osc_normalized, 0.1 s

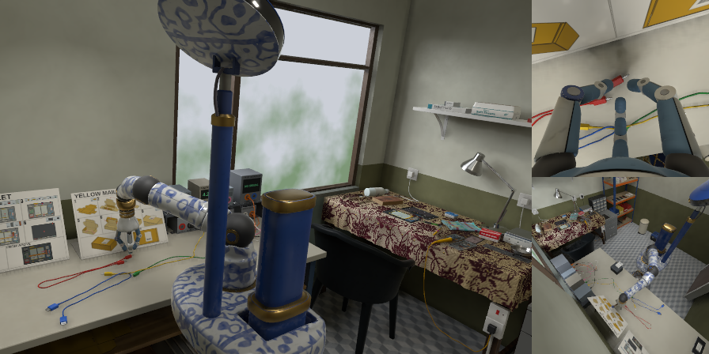R 648 128 46, 1 -7 -100, -69 -72 4, 25, tips 0 -20 147, 17 10 147, -18 10 147. Base. Camera -876 666 818, 75 -61 -26, -61 -79 9

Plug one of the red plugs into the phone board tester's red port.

[-0.001, 0.007, -0.036, 0.000, 0.000, 0.000, 0.66, 0.000, 0.000, 0.000, 0.000, 0.000, 0.000, 0.000, 0.000, 0.000, 0.000, 0.000, 0.000]
